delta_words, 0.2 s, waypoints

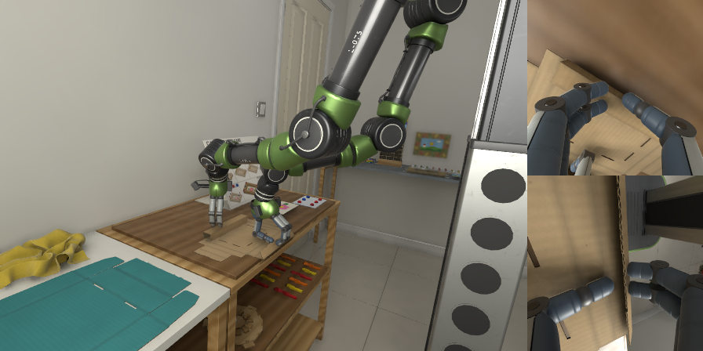R 59 400 841, 34 92 -20, 79 -39 -47, 13, tips 0 -10 126, 12 20 133, -12 20 133. L -128 361 915, 0 100 0, 2 0 100, 15, tips 0 17 145, 12 -16 147, -12 -15 146. Base. Camera 1195, 1 22 98, 100 -6 0

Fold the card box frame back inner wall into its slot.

R left 8 up 8 away 6 tipaway 5 tipleft 8 open 11t500486504i500501497m500501497 L right 2 down 11 near 2 tipaway 0 open 5t500501500i500498501m500491504 B500500500
